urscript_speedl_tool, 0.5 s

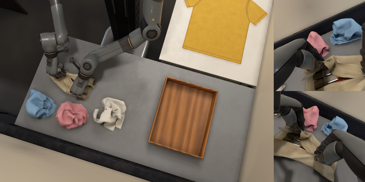R -421 1112 327, 24 97 -10, -41 1 -91, 0, tips 16 36 124, 24 49 125, 6 49 124, -13 48 121. L -350 1117 231, -34 94 -8, 28 18 94, 0, tips 16 -40 125, 24 -54 126, 6 -52 127, -13 -47 121. Base. Camera 1165, 0 98 20, 100 0 0

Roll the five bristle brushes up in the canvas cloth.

speedl(in_tool([0.030, -0.049, 0.011, 0.00, 0.13, -0.23]), a=5) # right
rq_move(254) # right
set_thumb([0.000, 0.000, 0.000]) # right
set_index([0.000, 0.000, 0.000]) # right
set_middle([0.000, 0.000, 0.000]) # right
set_ring([0.000, 0.000, 0.000]) # right
speedl(in_tool([-0.042, 0.045, -0.021, 0.00, 0.00, 0.00]), a=5) # left
rq_move(255) # left
set_thumb([0.000, 0.000, 0.000]) # left
set_index([0.000, 0.000, 0.000]) # left
set_middle([0.000, 0.000, 0.000]) # left
set_ring([0.000, 0.000, 0.000]) # left
set_base([0.000, 0.000, 0.000])
